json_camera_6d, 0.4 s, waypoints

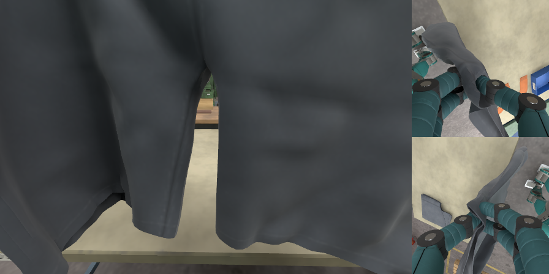R 190 -304 54, -20 78 59, 27 62 -74, 0, tips 0 -7 147, 12 6 148, -12 5 147. L -123 -307 61, 20 79 58, 37 -61 70, 0, tips 0 2 141, 12 -8 145, -12 -8 145. Base. Head 0 20. Camera 281, 0 -94 -34
{"right": {"position": [0.190, -0.304, 0.054], "rotation": [0.941, -0.015, 0.337, 0.273, 0.620, -0.735], "gripper": 0.000, "thumb": [0.000, -0.007, 0.147], "index": [0.012, 0.006, 0.148], "middle": [-0.012, 0.005, 0.147]}, "left": {"position": [-0.123, -0.307, 0.061], "rotation": [-0.906, -0.077, 0.417, 0.374, -0.607, 0.701], "gripper": 0.000, "thumb": [0.000, 0.002, 0.141], "index": [0.012, -0.008, 0.145], "middle": [-0.012, -0.008, 0.145]}, "base": [0.000, 0.000, 0.000], "head": [0.001, 0.349]}

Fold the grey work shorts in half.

{"right": {"position": [0.190, -0.305, 0.057], "rotation": [0.942, -0.015, 0.336, 0.273, 0.619, -0.737], "gripper": 0.000, "thumb": [0.000, 0.027, 0.124], "index": [0.012, -0.021, 0.132], "middle": [-0.012, -0.019, 0.132]}, "left": {"position": [-0.124, -0.307, 0.063], "rotation": [-0.902, -0.079, 0.425, 0.382, -0.605, 0.699], "gripper": 0.000, "thumb": [0.000, -0.018, 0.128], "index": [0.012, 0.011, 0.135], "middle": [-0.012, 0.012, 0.135]}, "base": [-0.052, -0.006, -0.003], "head": [0.001, 0.348]}
